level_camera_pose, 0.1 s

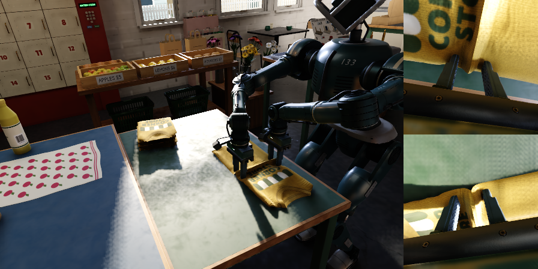R 102 602 810, 0 100 0, -42 0 91, 39. L 249 602 877, -1 100 0, -43 -1 90, 39. Base. Camera 618, -3 47 88, 100 7 0
R525650452500600500458500591039 L562650469499600500457499590039 B500500500

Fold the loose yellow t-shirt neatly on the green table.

R526651452501600500458500591034 L562651468499600500457499590034
